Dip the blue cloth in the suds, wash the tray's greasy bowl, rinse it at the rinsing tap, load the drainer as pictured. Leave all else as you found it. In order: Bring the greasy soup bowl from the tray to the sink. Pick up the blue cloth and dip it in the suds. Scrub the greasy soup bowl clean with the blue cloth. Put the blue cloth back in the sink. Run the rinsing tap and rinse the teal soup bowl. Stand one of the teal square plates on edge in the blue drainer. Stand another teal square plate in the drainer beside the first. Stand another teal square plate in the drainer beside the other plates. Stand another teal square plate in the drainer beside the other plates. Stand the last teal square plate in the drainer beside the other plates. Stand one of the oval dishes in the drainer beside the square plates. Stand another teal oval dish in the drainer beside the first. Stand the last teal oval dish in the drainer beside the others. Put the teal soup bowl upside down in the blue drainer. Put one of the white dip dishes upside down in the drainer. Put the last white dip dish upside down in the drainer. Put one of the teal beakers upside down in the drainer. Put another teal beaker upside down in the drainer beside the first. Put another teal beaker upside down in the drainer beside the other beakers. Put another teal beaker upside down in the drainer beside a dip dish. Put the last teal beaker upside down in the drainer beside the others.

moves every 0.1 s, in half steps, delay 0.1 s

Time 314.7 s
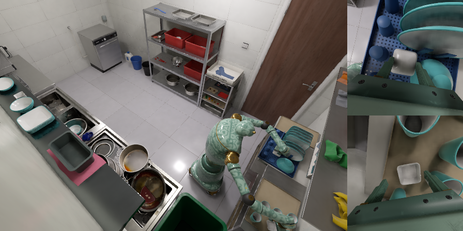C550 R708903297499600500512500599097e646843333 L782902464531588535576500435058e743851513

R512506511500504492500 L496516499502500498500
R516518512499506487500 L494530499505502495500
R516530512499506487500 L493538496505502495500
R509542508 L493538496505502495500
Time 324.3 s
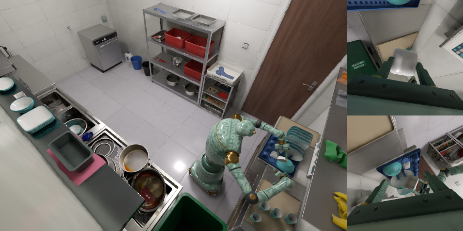C550 R734863388528574560424479561097e651841334 L761869428503566425559438448061e740866530

R455528435461474508500 L492516507547486492500
R453528435461474508500 L492516507547486492500
R453528435461476508500 L492516507547486492500
R455526435461476508500 L490514508547486492500
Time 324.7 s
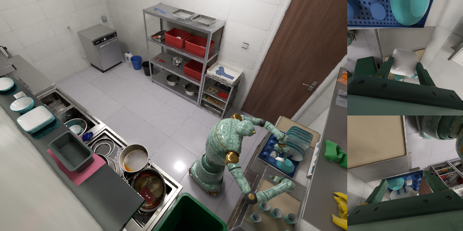C550 R724869374515590542414491551097e648839333 L760873429515587452562454436061e744852522

R455526433461474508500 L490514508547486492500
R455526433461474508500 L492512509547486492500
R455526433464476507500 L492512509545486491500
R455524431462476506500 L490510510545486491500
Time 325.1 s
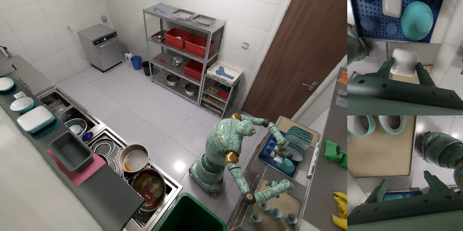C550 R715875360505598518407498536097e644838332 L759876431524596486567473430058e743838510

R455522431461476508500 L488508510547486492490
R457522433461476508500 L490508510547486492490
R457524433463476508500 L493512513542486493490
R459524434463476508500 L499522516538488494500
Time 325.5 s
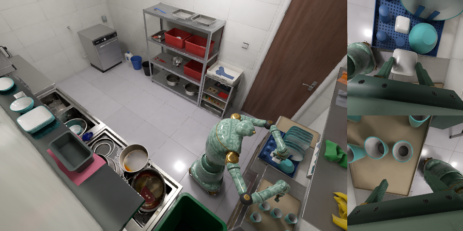C550 R705881344499599488401501517097e638839331 L757879434530592524574494433058e737828495

R468530440468478505500 L511538527528492494500
R482540449474484505500 L525560538517496496500e507544504
R495542464483490503500 L535576544e519560527
R505536478 L539582547502498500500e521562537
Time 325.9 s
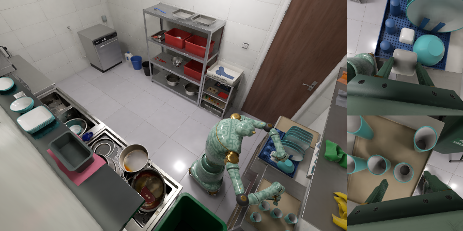C550 R702889334498596472400500506097e633842331 L763893442531588536576500435058e738835493

R504524489 L532570540
R503510497500500500500 L522550529
L515528517
hold
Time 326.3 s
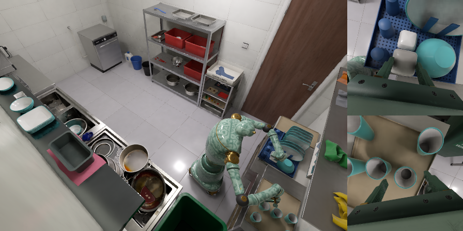C550 R703891333498596472400500506097e634843331 L767902447530588536576500435058e740844499

hold
hold
hold
hold
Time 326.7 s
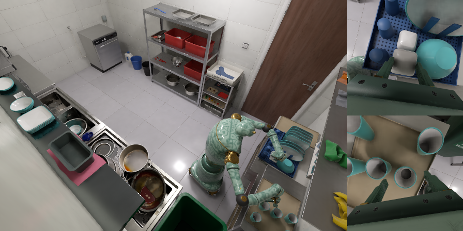C550 R703891333498596472400500506097e634843331 L767902447530588536576500435058e740844499

R500512500 L498510500502502498500
R500526500 L498524498
R500542498 L498540498505502497500
R500550498e502504500 L498546498505502495500
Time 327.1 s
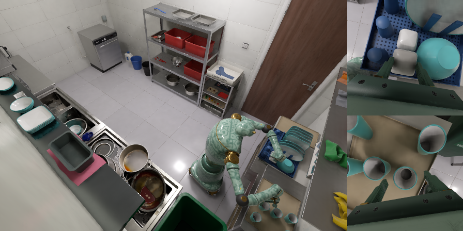C550 R703897333498596472400500507097e634845331 L767907447532587537575501434058e739847497

R500546500e504506501 L498540498
R500534500 L498530500502500498500
R498526502 L498522502
R500516502500500500460 L500512500500500500514
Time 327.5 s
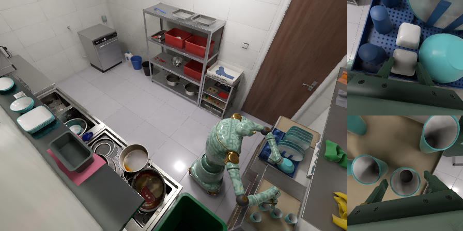C550 R703905333498596472400500507097e634846331 L767915447533586539575501434058e738852495

R500506502500500500460 L498504500
R500500500500500500460
R498500502500500500490
R498498502500500500490 L500496500
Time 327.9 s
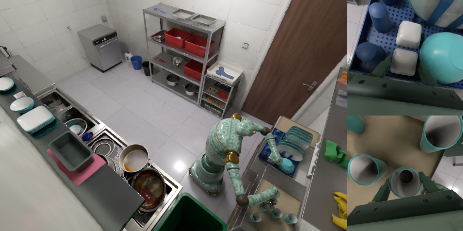C550 R704906333498596472400500507072e634846331 L767915446533586539575501434072e738852495

R498486500500500500490 L500482500
R500468500 L498462500
R500444500 L498436500496502499500
R500424502 L498420498491502502516
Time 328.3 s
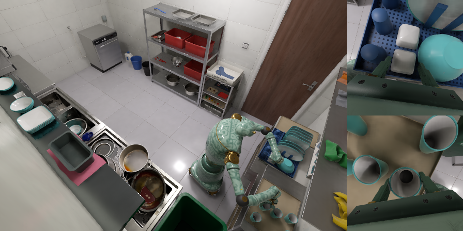C550 R703900333498596472400500507072e634845331 L767908446534586538574500433072e739847496

R502414502 L498428491482504506500
R505414505502500498500 L497444485473508511500
R515426517508498493500 L496460481463510512500
R525442534513496486500 L495470476458512515500
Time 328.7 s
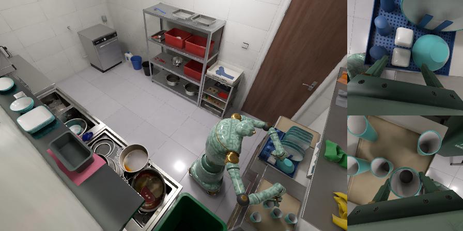C550 R705883334501597475400502506072e635840331 L766895443529594519571492430088e742842505

R538460551519494479500 L495474474456514515500
R546472561524494474500 L495472474454514515500
R549478568526494473500 L495472476454512515500
R550480570529492471500 L493470476453512517500
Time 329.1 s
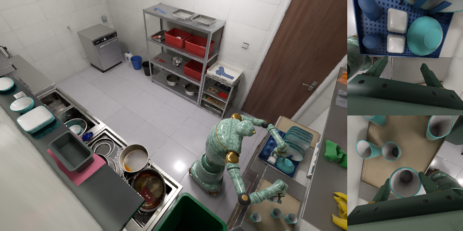C550 R715875348520598493402521503072e637840331 L765889437517597480566474429088e744848517

R550480570529492471500 L493470474453514517500
R551478568527494471500 L493468474454514515500
R551476568527494471500 L493468476454512515500
R550476570529492471500e506504501 L492466478454512515500e488552526
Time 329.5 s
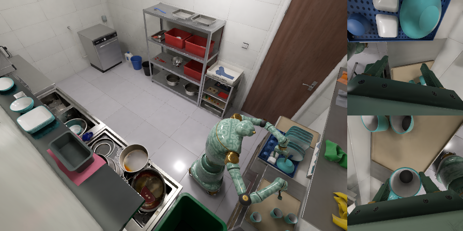C550 R725871361537592511407537504072e639841331 L764883432505588452563460433088e743857525

R550476570529492471500 L492466478454514515500
R549476568527492471500 L492466478454514515500
R548474570527492469500 L492464478453512517500
R549474568529494469500 L492462478453512517500
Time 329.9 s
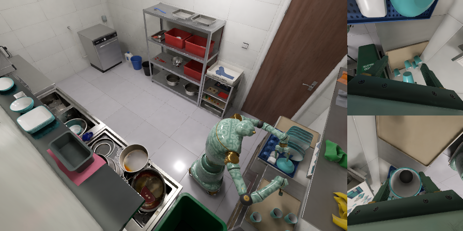C550 R737865377556576533418556508072e642843332 L763874427488563423563445445088e740867528

R549474568529494471500 L492462480453514517500
R547474567527492471500 L494462480454514515500
R545472565527494471500 L494462482454512515500
R542474560524494472500 L492462482453512517500
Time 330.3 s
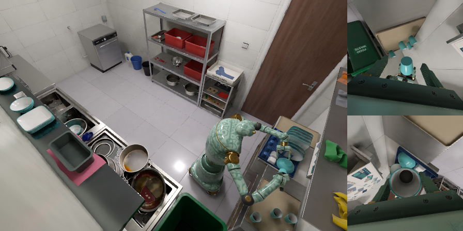C550 R747860391567556549430569517072e647848333 L762866423475532409565436459088e736877526

R531480546519496479500 L491464484456512515500
R520488529513498486500 L493466486460512514500
R509494514508498493500 L494472489469510512500
R501496506 L495480493478506508500
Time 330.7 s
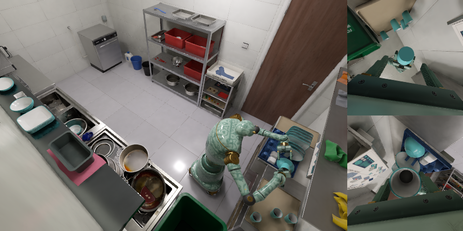C550 R751858396570546555435573521072e650852334 L761860420466507406568433471088e732883519

R498498502500500498500
hold
hold
hold
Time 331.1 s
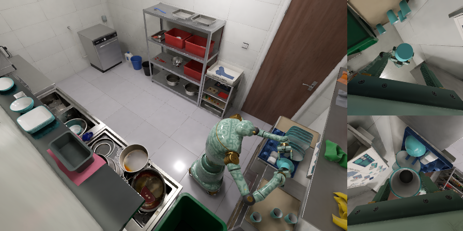C550 R750858397570546555436573522072e650852334 L760859420465502406569433473088e731884518

hold
L493500486500500500490
L486502470
L478506450
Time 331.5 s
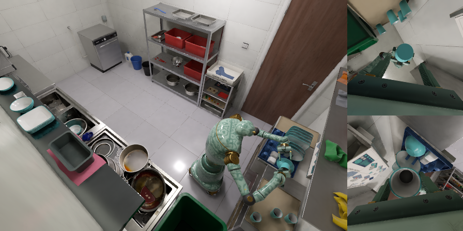C550 R750858396570546555436573522072e650852334 L759860416465502406569433473078e731884516

L472508439
L472506441
L478504452500500500500
L486502468
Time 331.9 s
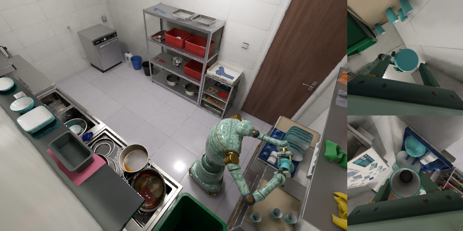C550 R750858396570546555436573522072e650852334 L753861404465502407569433473078e729885507

L494500482
L497498493
hold
hold
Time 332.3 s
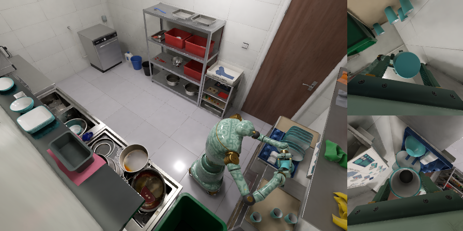C550 R750858397570546555436573522072e650852334 L753861402465502406569433473078e728884505

L498500502500500500460
L498500502500500500460
L500500500500500500460
L498500500500500500490
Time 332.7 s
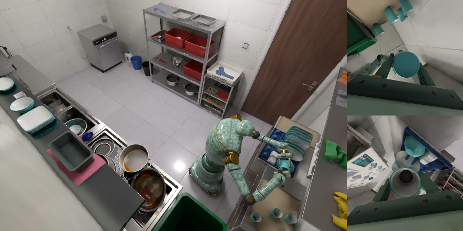C550 R750858397570546555435573521072e650852334 L753861402465501406569433473062e728885505

L498500502500500500490
L498500502500502500490
hold
hold
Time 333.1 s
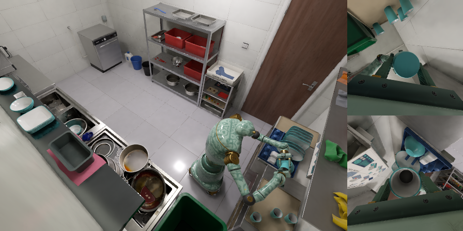C550 R750858397570546555435573521072e650852334 L753861402465501406569433473062e728884505

hold
hold
hold
R500496500500500500522
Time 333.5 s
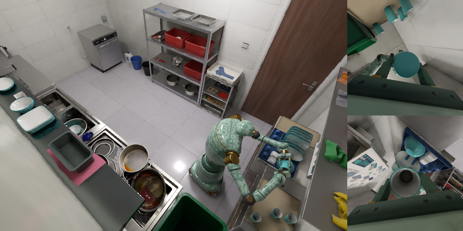C550 R750858397570546555435573521072e650852334 L753861402465501406569433473062e728884505

hold
R500498502
hold
R497498497 L501498506500500498500
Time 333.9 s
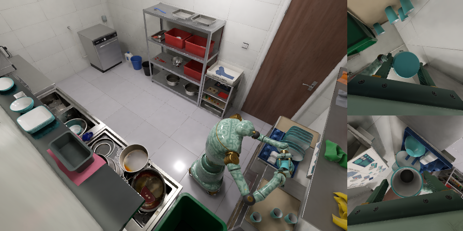C550 R751858397570546555435573521094e650852334 L753861402464502407569433473062e728884505

R490496492 L505502513
R481492482 L511506527506500493500
R471486471 L512510541511502486500
R465486464498500502500 L509512553519506478500
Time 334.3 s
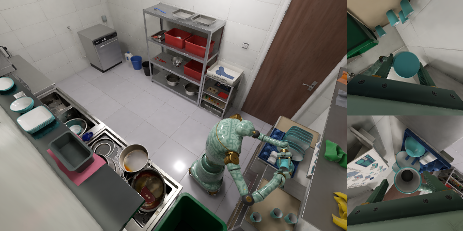C550 R747856393570546555435573521094e645851333 L755863408464508407565430469062e730884510

R460494459493500505500 L504514558525508471500
R459502454488500508503 L501514562528508463500
R457510452483500511500 L499514563531508462500
R457518454481500514500 L500512566531508462500
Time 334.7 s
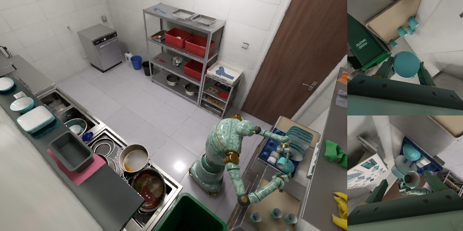C550 R737857382567555549431571515097e636847331 L756867422465538414542424449062e735877520

R457520454481500514500 L502514566531510462500
R457520454481500514500 L502514566533510462500
R455520453479500514500 L502512566533508462500
R455520451478500516500 L502510568531508462500
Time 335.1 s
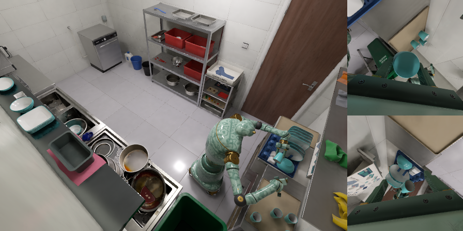C550 R728862372561569540424565505097e628844331 L757870436476565428517430431062e739869530

R455520453478500516500 L502510568531510462500
R457520452478500516500 L504510566533510462500
R455520451481500514500 L506510567533508462500
R455518451479500514500 L506510569533508462500
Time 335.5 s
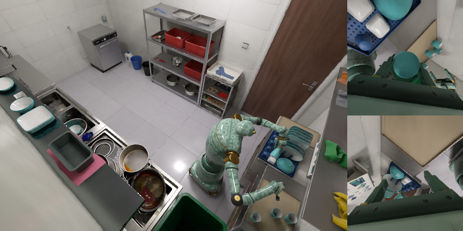C550 R720866363554579530418557497097e622842331 L758872449490582444497444418062e740861539

R455518453478500516500 L506508569530508464500
R455518451478500516500 L508506569533508462500
R455518451479500514500 L508506569533508462500
R455518451479500514500 L506504569533510462500
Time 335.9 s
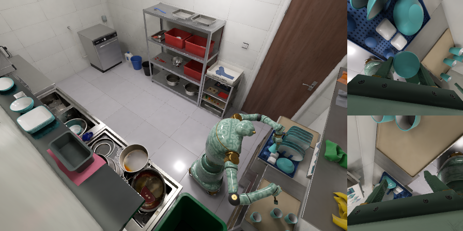C550 R711870352545587517413548488097e617840332 L760874463512592464479467408062e740854547

R453518451478502516500 L506504569533510462500
R455518451480502516500 L514504568530508466500
R455518451481500514500 L524506571525506469500
R455516451479500514500 L539510574517504477500
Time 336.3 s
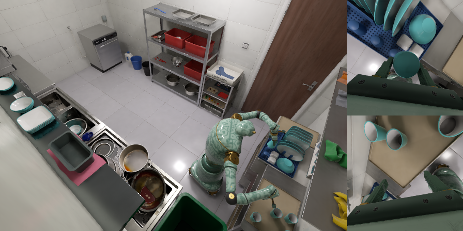C550 R701874342536593503408536483097e611838333 L763875478535592482468494405062e738851555

R453514451479500514500 L555514579511502488500
R455516453478500516500 L568516582
R455516451478500516500 L576518582500500498500
R456516450479500514500 L580520583
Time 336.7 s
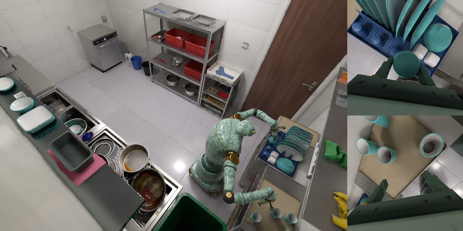C550 R692877331526596488405523478097e606837335 L777879495539591486467499406062e731855566

R455516451479502514500e478500506 L578520582
R453516451479502514500 L578518582
R455514451479500514500 L580518583
R459516454481500514500 L578518582
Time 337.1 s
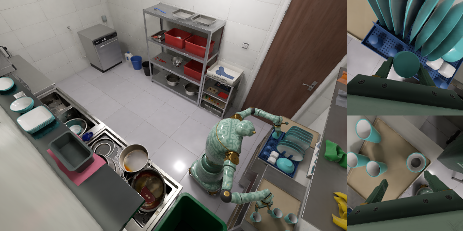C550 R682881321516595473403510476097e601836336 L794883512539591486467499406062e727858571

R466522458483500513500 L578520584
R477528464488500510500 L578518582501500496500
R492536472492500507500 L575518578
R502536480495500503500 L562514564
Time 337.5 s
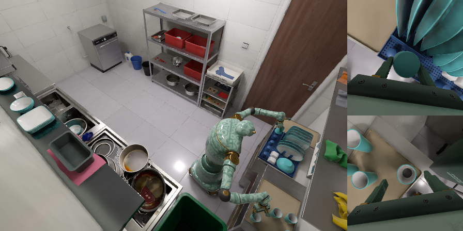C550 R678887313509593465403500475097e600835337 L810888530539591486466500406062e727860570

R506528489 L544510544
R505516497 L527504526
R502504498
R500500500
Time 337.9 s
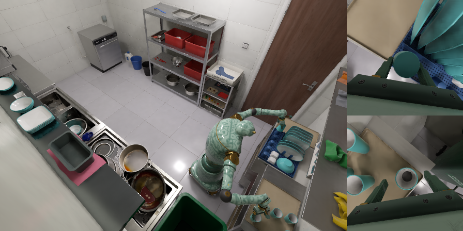C550 R679891311509593464403500476097e602836336 L817890537540591486467500406062e729859567

hold
hold
hold
R498508500 L498510500
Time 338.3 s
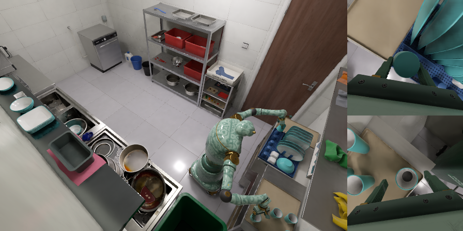C550 R679891311509593464403500476097e602836336 L817889537540591486467500406062e729860567

R498518500 L498524500
R498532500 L496542501
R498540500 L496554501500498500500
R498542498 L496556499
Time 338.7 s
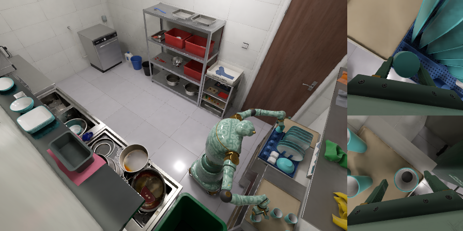C550 R679898311509593464403500476097e602836336 L816898537540591486467500406062e727863568

R498538498 L496548499
R498530500 L498542500
R498522502 L498538500
R500514502 L498528500
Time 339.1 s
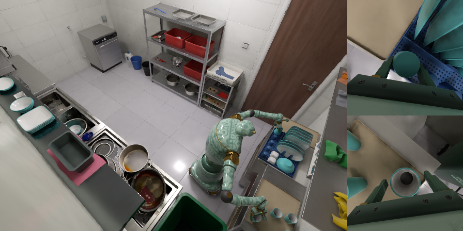C550 R679905311509593464403500476097e603837336 L816908536540591486467500405062e726867568

R500508500500500500460 L500518502500500500514
R498504500500500500460 L500508500
R498502500500500500460
R498500500500500500490
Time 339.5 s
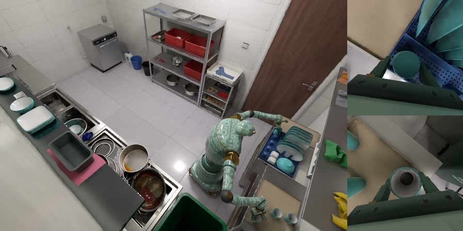C550 R679906311509593464403500475070e604837335 L816911536540591486467500405076e726868567

R498498500500500500490 L498496500
R498486500500500500490 L498482502
R500468502 L495464503
R500440502 L488444497498500502500
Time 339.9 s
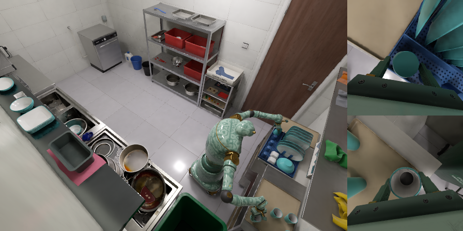C550 R679903311509593464403500475070e603837336 L815907536540591486467500406076e726867568

R500420502 L480432490493498505512
R503412503502500498500 L468438467483498511500
R510412510503500497500e498504500 L457452442474498517500
R523430527508496493500 L447468421467496521500
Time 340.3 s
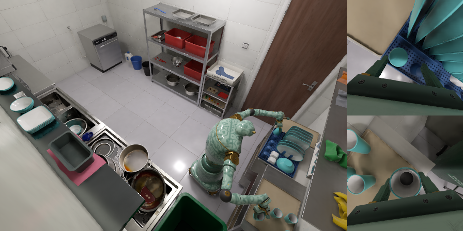C550 R680883313511593465403502475070e601836336 L808894527532591474470484406088e726862570

R537450549515494489500 L442476410462496527500
R551470568520492484500 L441480405459496528500
R560480580525488481500 L441480403459496528500
R563486587527488481500 L439480405460496526500
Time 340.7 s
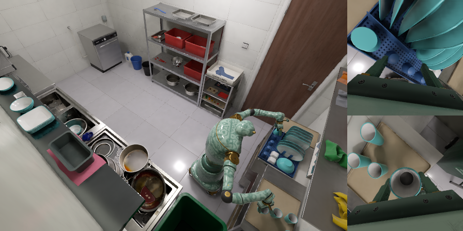C550 R691877327524595481406517470070e606837335 L795890508517585450479453414088e726863570

R563486589527488479500 L439480405460496526500
R565486590525488477500 L439478403457496528500
R565484590525488477500 L439476403457496528500
R563486587527488479500 L441476405459494528500
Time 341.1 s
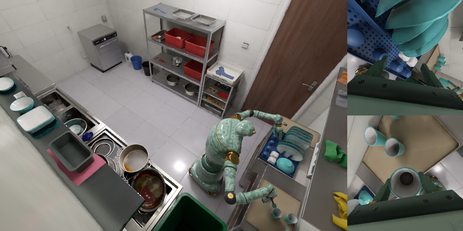C550 R703875344537593498412535467070e612839333 L784886490506571430491431429088e725868569

R563484589527488479500 L441476405459494528500
R563484589525488479500 L442474408458496526500
R563484589525488477500 L442474410458496526500
R561484587527488477500e540510496 L442474410460496526500
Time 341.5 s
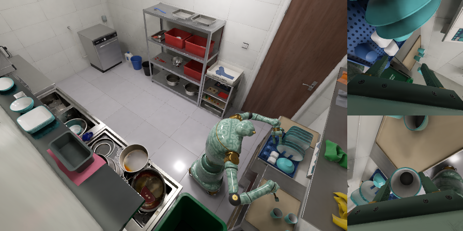C550 R716872363550585519422553468070e621842331 L772881471497548412509413452088e723877565

R561482589527486477500e544512497 L442474408460496526500
R561480587525488479500e549514498 L446474411460494526500
R561482587525488479500 L445474413460494526500
R561480587527488477500 L445472413460494526500
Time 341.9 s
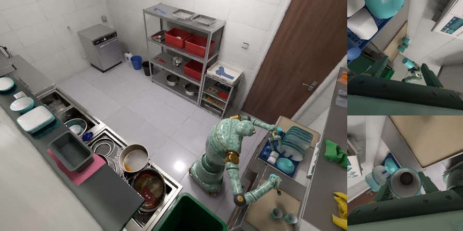C550 R729868381558571539433569473070e632845331 L760875451494520402529406479088e719888557

R559480586527488477500 L445474414460496526500
R558480584525490479500 L448474419460496524500
R553482577523490480500 L454476429465494521500
R538486559518492483500 L465482445474496517500
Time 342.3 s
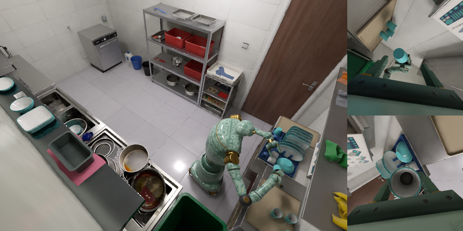C550 R741864399563554556446582482070e645852333 L749870434497491400546411506088e712901543

R525492538513496488500 L475488464483498511500
R512494519 L487494483491498504500
hold
hold
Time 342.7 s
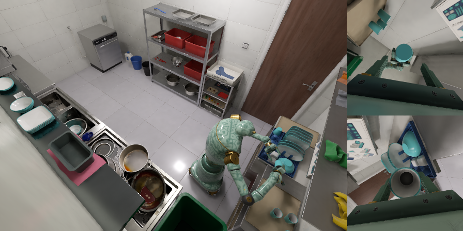C550 R745863404565547560451586485070e649854335 L746868429499483402550415514088e708905538

hold
L498500500
hold
hold
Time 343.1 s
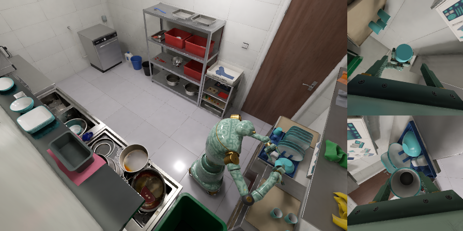C550 R745863404565547560451586485070e649854335 L746868429499483401550414514088e708905538

hold
L499498487500500500490
L496498471
L494498450
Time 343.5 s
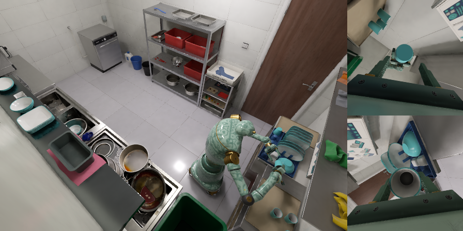C550 R745863404565547559451586485070e649854335 L746868426499483401550414514078e709905535

L495496438
L497494440
L496496450
L497496467
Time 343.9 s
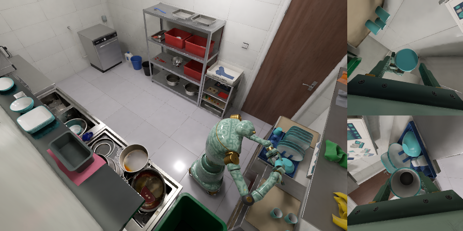C550 R745863404565547559451586485070e649854335 L745867413498483402550414514078e711905525

L498496481
hold
hold
hold
